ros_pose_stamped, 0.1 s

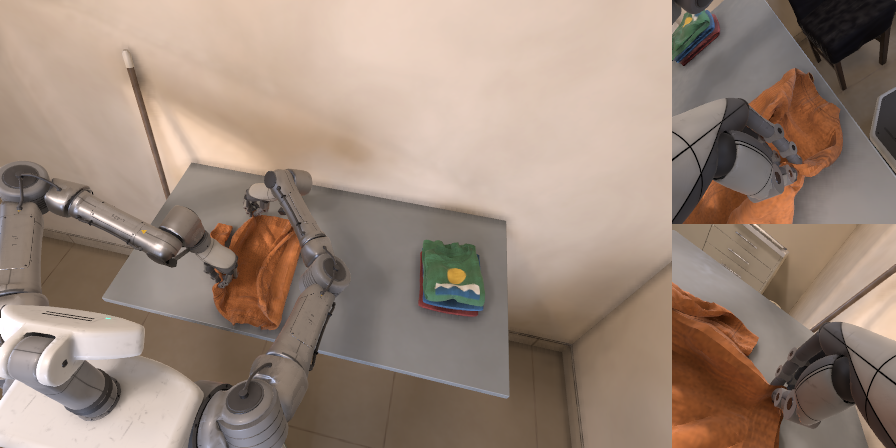R 756 42 41, 1 22 -98, 5 97 22, 0, tips 19 51 131, 25 63 135, 7 59 134, -11 57 131. L 470 44 80, -1 26 -97, -8 96 26, 0, tips 18 -49 132, 30 -60 135, 6 -59 135, -11 -54 131. Base. Camera -42 -404 1104, 60 13 -79, 22 -97 1
right_pose: {position: {x: 0.7558, y: 0.0420, z: 0.0412}, orientation: {x: 0.028, y: 0.993, z: 0.110, w: 0.003}}
right_gripper: {position: 0.0000}
right_thumb: {thumb_x: 0.0189, thumb_y: 0.0506, thumb_z: 0.1305}
right_index: {index_x: 0.0251, index_y: 0.0631, index_z: 0.1354}
right_middle: {middle_x: 0.0067, middle_y: 0.0591, middle_z: 0.1341}
right_ring: {ring_x: -0.0114, ring_y: 0.0565, ring_z: 0.1313}
left_pose: {position: {x: 0.4696, y: 0.0436, z: 0.0800}, orientation: {x: 0.040, y: -0.991, z: -0.129, w: 0.002}}
left_gripper: {position: 0.0000}
left_thumb: {thumb_x: 0.0184, thumb_y: -0.0487, thumb_z: 0.1323}
left_index: {index_x: 0.0299, index_y: -0.0598, index_z: 0.1355}
left_middle: {middle_x: 0.0056, middle_y: -0.0591, middle_z: 0.1353}
left_ring: {ring_x: -0.0110, ring_y: -0.0540, ring_z: 0.1314}
base: {forward: 0.0000, left: 0.0000, turn_left: 0.000}

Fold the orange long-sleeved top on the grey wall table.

right_pose: {position: {x: 0.7554, y: 0.0361, z: 0.0410}, orientation: {x: 0.022, y: 0.991, z: 0.131, w: 0.000}}
right_thumb: {thumb_x: 0.0209, thumb_y: 0.0747, thumb_z: 0.1174}
right_index: {index_x: 0.0216, index_y: 0.0421, index_z: 0.1262}
right_middle: {middle_x: 0.0062, middle_y: 0.0505, middle_z: 0.1299}
right_ring: {ring_x: -0.0115, ring_y: 0.0567, ring_z: 0.1313}
left_pose: {position: {x: 0.4693, y: 0.0301, z: 0.0785}, orientation: {x: 0.034, y: -0.987, z: -0.159, w: 0.001}}
left_gripper: {position: 0.0004}
left_thumb: {thumb_x: 0.0213, thumb_y: -0.0770, thumb_z: 0.1171}
left_index: {index_x: 0.0211, index_y: -0.0406, index_z: 0.1266}
left_middle: {middle_x: 0.0055, middle_y: -0.0484, middle_z: 0.1302}
left_ring: {ring_x: -0.0110, ring_y: -0.0541, ring_z: 0.1313}
base: {forward: 0.0000, left: -0.0001, turn_left: 0.000}
